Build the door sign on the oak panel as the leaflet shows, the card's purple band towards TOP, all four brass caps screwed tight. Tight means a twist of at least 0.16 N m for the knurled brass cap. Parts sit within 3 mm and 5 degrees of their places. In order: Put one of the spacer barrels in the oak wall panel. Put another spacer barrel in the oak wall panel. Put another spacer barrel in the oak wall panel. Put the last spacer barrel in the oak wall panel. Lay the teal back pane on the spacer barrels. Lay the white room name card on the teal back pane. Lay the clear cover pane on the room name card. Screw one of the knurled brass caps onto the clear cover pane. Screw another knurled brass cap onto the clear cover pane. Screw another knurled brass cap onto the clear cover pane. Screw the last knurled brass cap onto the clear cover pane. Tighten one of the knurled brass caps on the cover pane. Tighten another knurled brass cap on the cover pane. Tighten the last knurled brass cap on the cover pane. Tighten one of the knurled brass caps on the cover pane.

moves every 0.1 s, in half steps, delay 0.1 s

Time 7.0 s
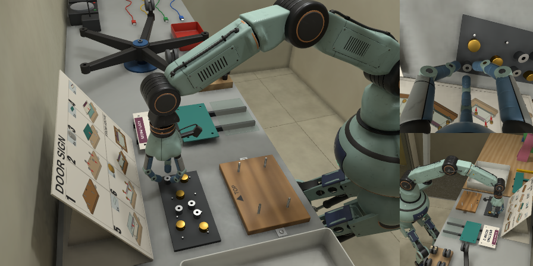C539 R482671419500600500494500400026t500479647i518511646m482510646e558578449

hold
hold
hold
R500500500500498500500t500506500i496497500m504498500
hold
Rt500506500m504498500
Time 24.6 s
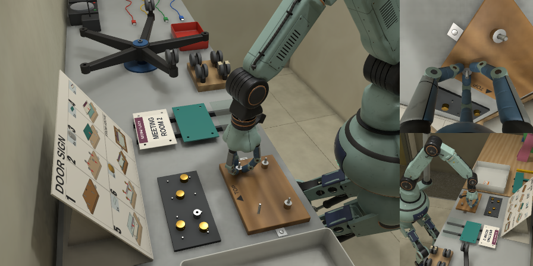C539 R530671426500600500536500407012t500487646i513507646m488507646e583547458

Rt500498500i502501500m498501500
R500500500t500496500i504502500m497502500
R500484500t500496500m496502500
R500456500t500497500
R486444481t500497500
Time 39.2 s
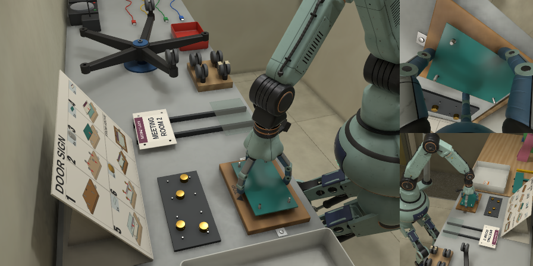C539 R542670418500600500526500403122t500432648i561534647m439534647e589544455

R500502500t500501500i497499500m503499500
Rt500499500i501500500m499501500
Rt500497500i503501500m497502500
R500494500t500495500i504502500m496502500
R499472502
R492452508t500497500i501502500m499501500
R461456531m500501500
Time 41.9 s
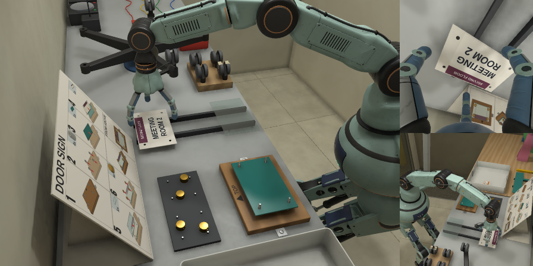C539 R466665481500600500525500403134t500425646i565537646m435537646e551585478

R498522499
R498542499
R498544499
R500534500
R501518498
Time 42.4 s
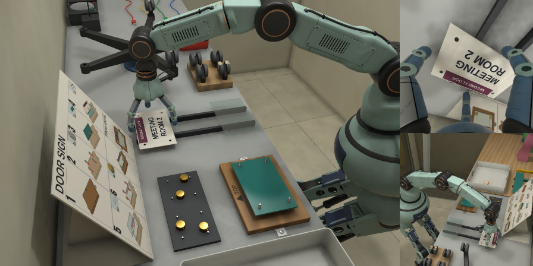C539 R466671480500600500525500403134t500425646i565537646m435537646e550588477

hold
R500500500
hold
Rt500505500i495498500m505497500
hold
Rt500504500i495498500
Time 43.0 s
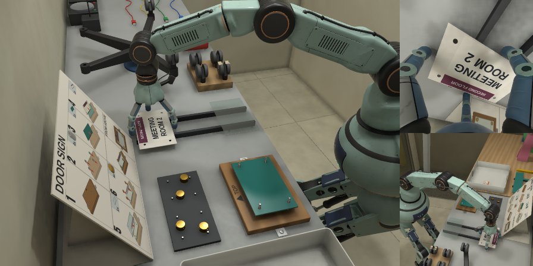C539 R466674480500600500525500403134t500425646i565537646m435537646e550589477

Rt500499501i498499501m503499501
Rt500502501i493496502m508497502
Rt500503501i492495502m509496502
Rt500504501
hold
R500496500
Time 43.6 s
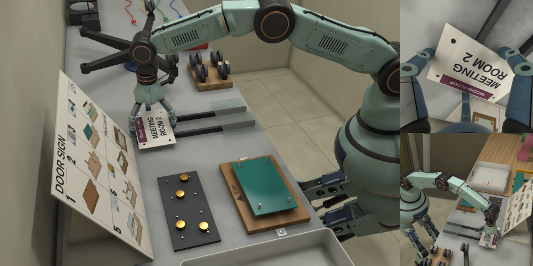C539 R466674480500600500525500403123t500431648i562533647m439533647e550589477

R500472500i491498501
R504446495
R527436477
R554442456m509498501
R578462436i492498502
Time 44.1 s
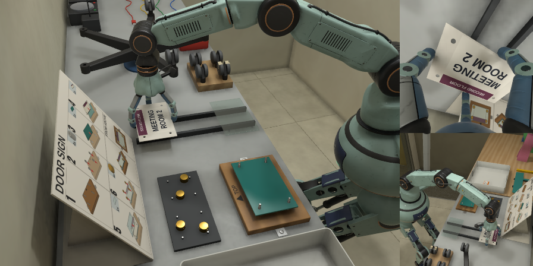C539 R468664478500600500525500403122t500431648i561533647m439533647e553581477

R593486425
R596498424
R598500420
R598500420
R597502422
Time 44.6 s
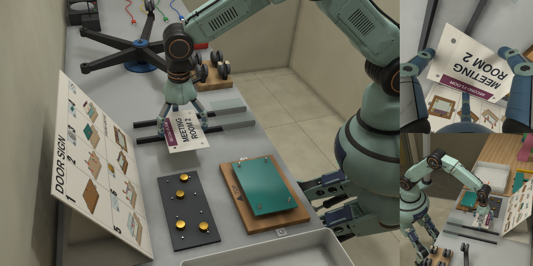C539 R492660458499600500525500403122t500431648i562533647m440533647e569557469

R597502422
R598502420
R598502418
R596502419
R594504423
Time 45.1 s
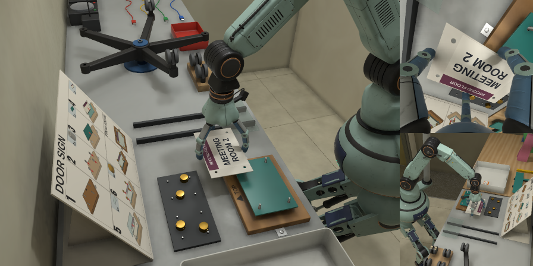C539 R519660437499600500525501403122t500431648i562533647m440533647e584546463

R591504426
R571502441
R549502458
R525500478
R508500492
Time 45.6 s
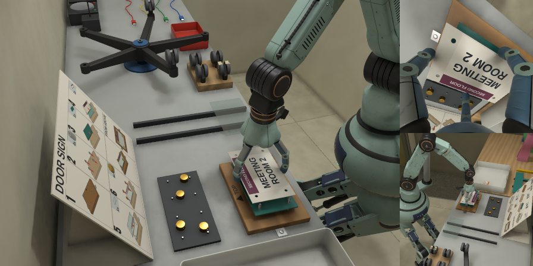C539 R540661419500600500525500403122t500431648i562533647m440533647e592541458

hold
hold
R501512498501500498500
R501522498
R501522498501500498500
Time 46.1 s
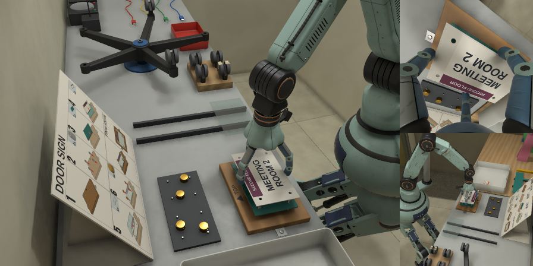C539 R542662418501600500525500403122t500431648i562533647m440533647e592541457

R501518498
R500520500
R500520500m509499502
R500514500
Rt500501500
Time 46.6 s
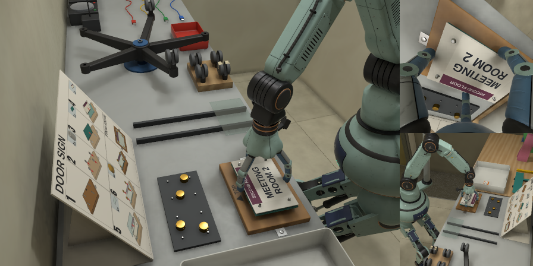C539 R542668418501600501525500403122t500431648i562534647m440533647e589544455

Rm508498501
Ri491498501
Ri493498501m506498501
R500504500i498499500m502500500
Rt500499500i501501500m499501500
Rt500497500i503502500m497502500
R499494502t500496500i503502501m497502501
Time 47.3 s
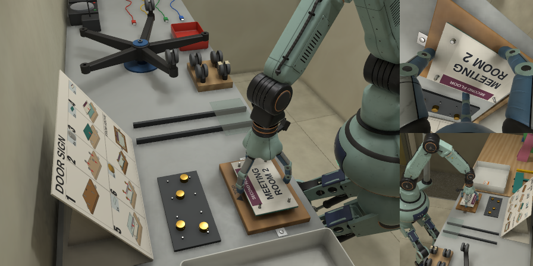C539 R542669418502600500525500403124t500431648i563534647m439534647e588544455

R499468506
R497448518t500497500i500501500m499501500
R491458561t500498499m499501499
R484484604t500498499i499501499
R480496628499500502500m499501499
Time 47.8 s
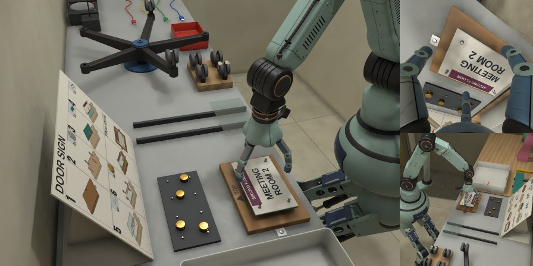C539 R541661424501600500525500403132t500426648i565536647m436536647e593540460

R481500629i500501500
R481502631
R481506631m500501500
R480508633
R480510633502502501500
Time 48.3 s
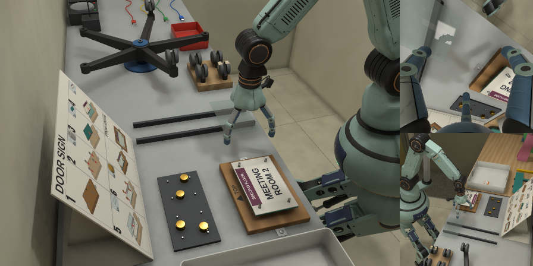C539 R535661459500600499525499403134t500425647i565537647m435537646e596538472

R479512630
R479512626
R484512602
R490508570
R495504537
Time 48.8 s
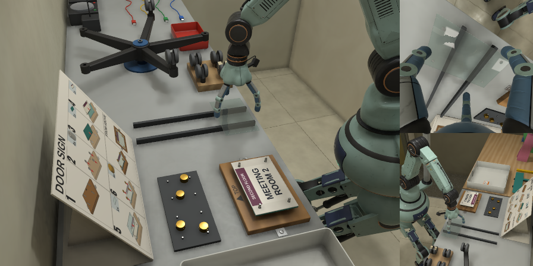C539 R530664492500600499524499403134t500425647i565537647m435538646e591540482

R497502512
hold
hold
R498514499500498500500
R496530498
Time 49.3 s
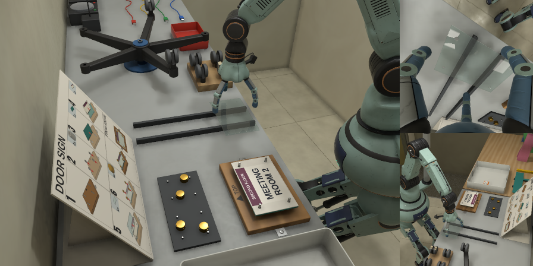C539 R530664497500600500524500403134t500425647i565537647m435538646e590541483

R496534498
R497528501
R500524500
R500520500
R500512500
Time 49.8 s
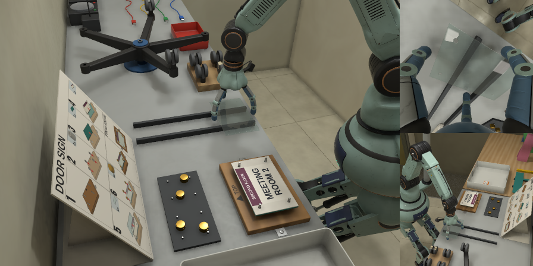C539 R529672497500600500525500403134t500425647i565537647m435538646e585545484

R500504500
hold
R500500500500498500500
hold
hold
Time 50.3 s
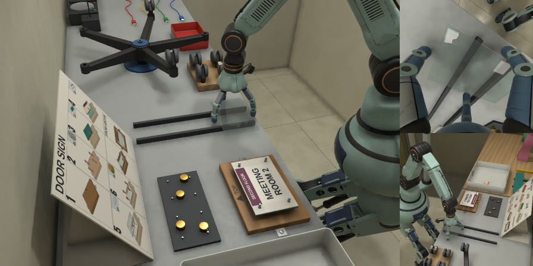C539 R529674497500600500526500403134t500425647i565537647m435538646e584545484

Rt500505500i496498500m505497500
hold
Rt500504500i496498500
Rt500502500i501501500m501500500
Rt500499500i497499501m504498501
Rt500502501i492496502m509495502
Rt500503501i490495502m510494502
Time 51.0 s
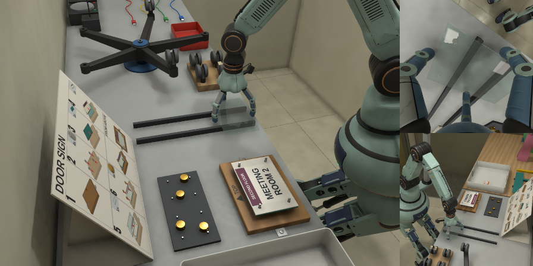C539 R529674497500600500526500403126t500430647i563536647m439535646e584545484

Rt500504501
hold
hold
R500496500m509497501
R498474499
R500448496
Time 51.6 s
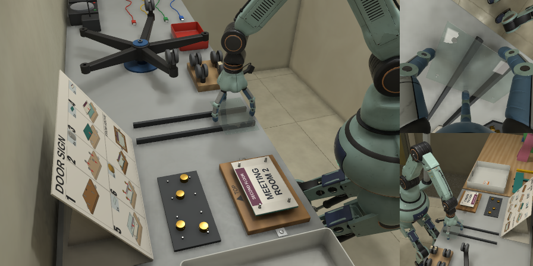C539 R529673497500600500526500403122t500432648i562534647m440532647e584545484

R506436470
R511440439
R515462409
R517486390m509498501
R518498382
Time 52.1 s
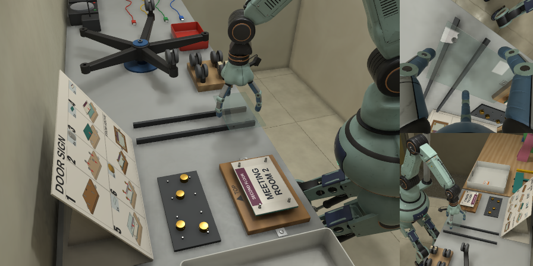C539 R531660482500600500526500403122t500432648i562534647m440532647e595538479

R518500382
R521502381
R519504380i490497501
R519504380
R519504380
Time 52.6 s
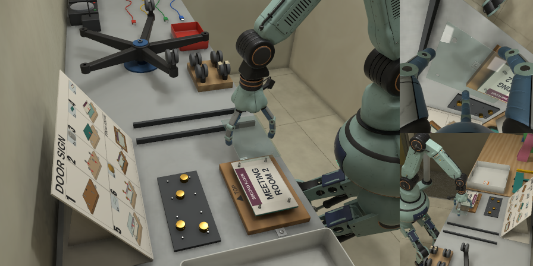C539 R537660449500600501526501403122t500432648i562534647m440533647e596537470

R518504383
R517506390i491498502
R515506410
R510504437
R503500467
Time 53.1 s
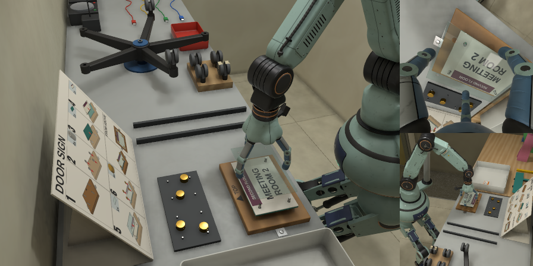C539 R541661421500600500526500403122t500432648i562534647m440533647e593540460

R502500490
hold
Ri490497501
R500502500
R499512497
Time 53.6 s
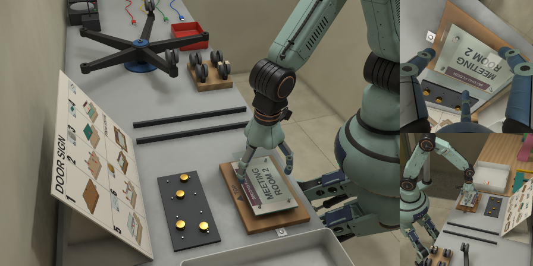C539 R542661418500600500526499403122t500432648i562534647m440533647e593541458

R500522496500498500500m510498502
R499520497i490498502
R500516500
R502518501
R502518501
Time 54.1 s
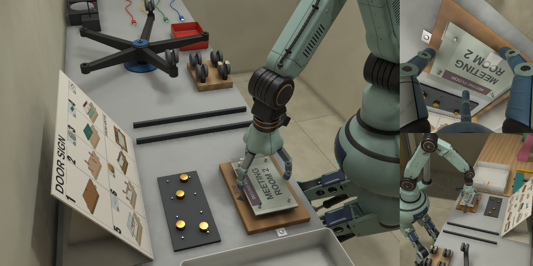C539 R542666418500600500527500404122t500432648i562534647m440533647e590542457

R500512500m510497501
hold
Rt500501500
hold
Ri493498501m507498501
R500502500t500501500i498499500m502499500
R500504500t500499500i501501500m499501500
R500502500t500497500i503502500m497502500
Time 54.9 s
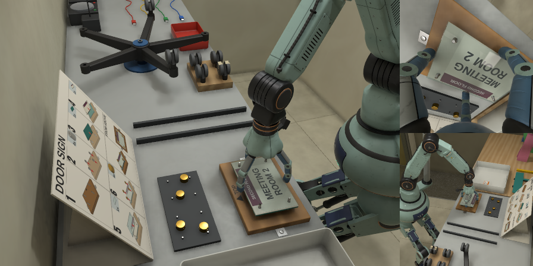C539 R542668418500600499527499404123t500432648i562534647m440533647e589543456

R500496500t500496500
R500482500
R500470500t500498500i499500500m499502500
R500466500i499500500
R500470500t500499499i499501500
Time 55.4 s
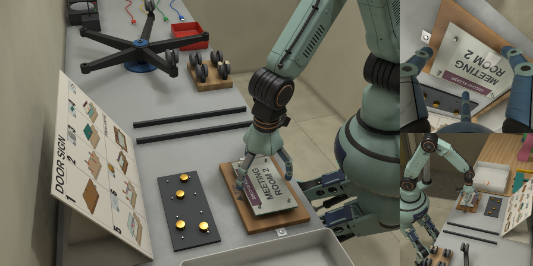C539 R542665418500600499527499404130t500427647i565536647m436535647e591542457

R500482500
Rm500501500
hold
hold
R490494489500496500500t500512500i490494500m510494500
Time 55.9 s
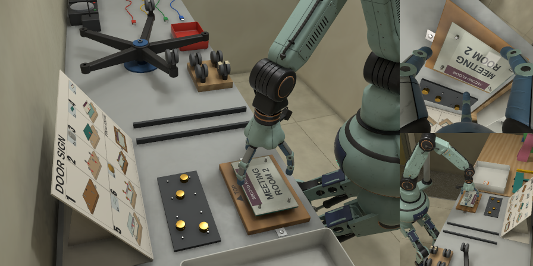C539 R542661418500600499527499404132t500426647i564537647m436537647e593541458

R475488476500492500500
R455492457500484500500t500510500i490495500m510494500
R439498439500478500500t500505500i490495500m510494500
R430504431500478500500t500504500i490494500m510494500
R430508431499478502500t500504500i490494500m510494500
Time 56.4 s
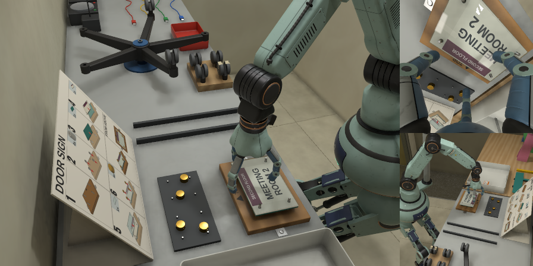C539 R531659407501600500539500408101t500440647i550529647m450529647e587545453

R431512429499476502500t500506500i490494500m510494500
R432516431499474502500t500508500i490494500m510494500
R433518434499476502500t500509500i490494500m510494500
R435518437499478502500t500509500i490494500m511494500
R451514451499482502500t500511500i489494500m511494500
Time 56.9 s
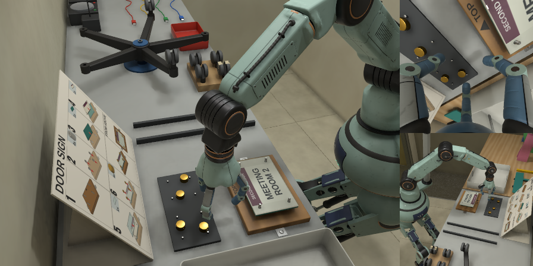C539 R512663388501600500559500419071t500450647i535520647m465520647e574562439

R469510467499488502500t500512500i489494500m511494500
R484504482t500512500i490494500m510494500
Rt500512500i495497500m505497500
Rt500512500i496497500m504498500
Rt500502500i496498499m503498499
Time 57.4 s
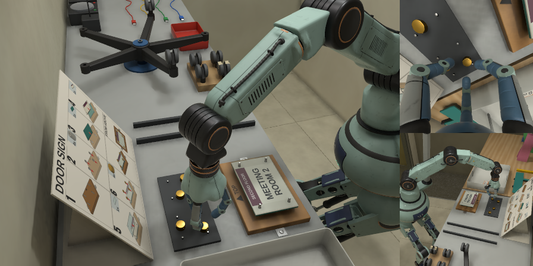C539 R506664382500600500565500424038t500469647i522513647m478512647e569572433

Rt500503498i492495497m508495497
R500510500t500502499i498499499m502499499
R500526500t500506499i496498499m504498499
R499538497t500507499i496497498m504498498
R499540497
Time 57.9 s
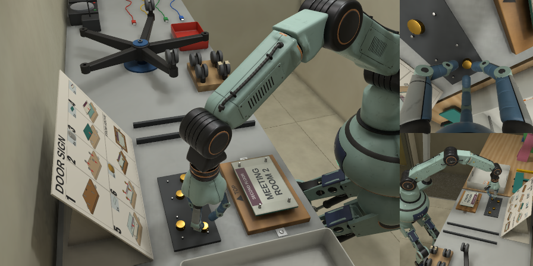C539 R506668382500600500565500424025t500476645i516509645m484509645e569572432

R501534498t500500502i505503502m495503502
Rt500498502
R500506500i507505503m493504503
Ri503502501m497501501
Rm499500500
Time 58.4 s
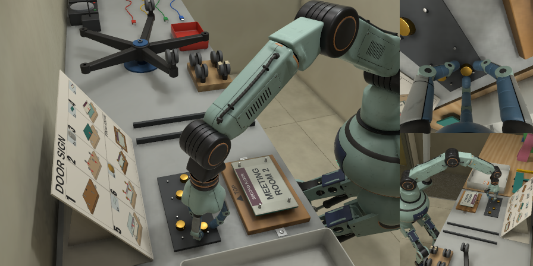C539 R506674382500600500565500424030t500477647i520512647m480512647e568575431

Rt500506500i496497500m505497500
hold
Rt500506500i495497500
Rt500502500
Rt500504498i495497498m505497498
Rt500508496i491495495m510495495
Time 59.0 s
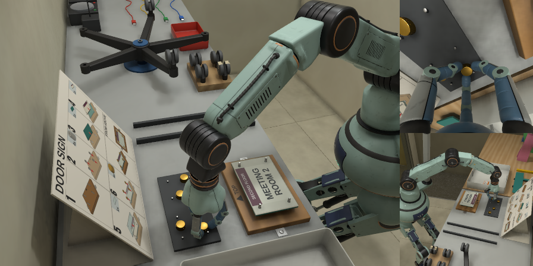C539 R506674382500600500565500424020t500483647i516509647m484509647e568575431

Rt500510495i488493493m513493493
hold
R500488500
R500466500
R506442502500494500500
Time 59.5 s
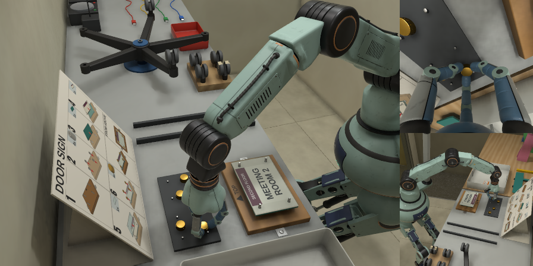C539 R506673382500600500565500424017t500485646i515508646m485508646e568575431

R515428504500482500500
R529434508500462500500
R546462513501438498500
R562484518501422498500
R574494521501418498500
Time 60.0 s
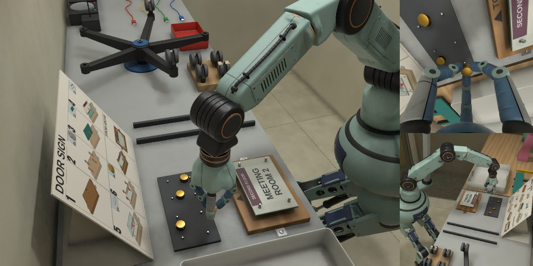C539 R512658383499600500584501446017t500485646i515508646m486508646e574564436

R575496523501418498500
R563496521501418498500
R555498515499418497500
R555500515499418497500
R550498515500428500500
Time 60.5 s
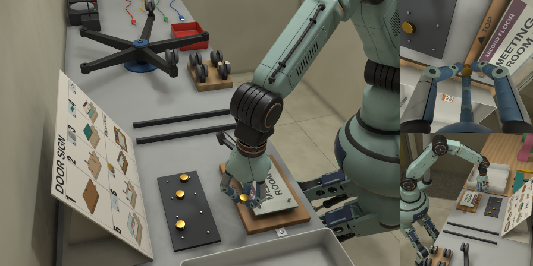C539 R530657389500600500598500521017t500485646i515508646m486508646e584551442

R538498512500446500500
R525500507501466498500
R510500502501486498500
hold
hold
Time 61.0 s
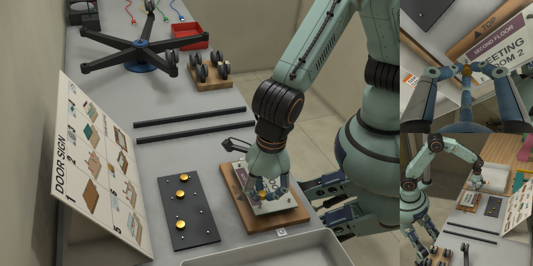C539 R539657391500600500580500560017t500485646i515508646m486508646e589547445

R500518500
R500532500
R498530499
R498520499
R500518500
